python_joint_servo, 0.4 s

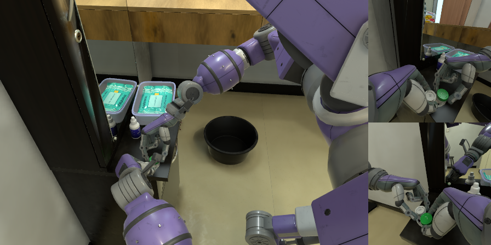R joints 55 71 -47 108 92 -20 17, 485 -208 16, -7 63 -77, 99 11 0, 16, tips 16 26 125, 15 68 125, 6 45 64, -10 42 57. L joints 70 8 -51 87 47 -52 30, 501 -172 14, -31 -56 -77, -87 49 0, 14, tips 17 -28 124, 15 -68 125, 6 -45 62, -10 -44 56. Torso joints 202. Camera 314 318 661, 11 -73 -68, -99 -13 -2
right.servo_j([0.963, 1.232, -0.816, 1.881, 1.601, -0.350, 0.295])
right.gripper.move(0.016)
right.move_thumb(0.016, 0.026, 0.125)
right.move_index(0.015, 0.068, 0.125)
right.move_middle(0.006, 0.045, 0.064)
right.move_ring(-0.010, 0.042, 0.057)
left.servo_j([1.219, 0.131, -0.882, 1.518, 0.823, -0.901, 0.525])
left.gripper.move(0.014)
left.move_thumb(0.017, -0.028, 0.124)
left.move_index(0.015, -0.068, 0.125)
left.move_middle(0.006, -0.045, 0.062)
left.move_ring(-0.010, -0.044, 0.056)
torso.move(0.202)

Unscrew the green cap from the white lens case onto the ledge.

right.servo_j([0.961, 1.228, -0.812, 1.882, 1.600, -0.355, 0.296])
right.gripper.move(0.022)
right.move_thumb(0.015, 0.021, 0.125)
right.move_index(0.015, 0.072, 0.125)
right.move_middle(0.007, 0.045, 0.064)
right.move_ring(-0.010, 0.043, 0.057)
left.servo_j([1.219, 0.133, -0.881, 1.519, 0.826, -0.902, 0.523])
left.gripper.move(0.000)
left.move_thumb(0.015, -0.035, 0.123)
left.move_index(0.016, -0.059, 0.124)
left.move_middle(0.006, -0.045, 0.063)
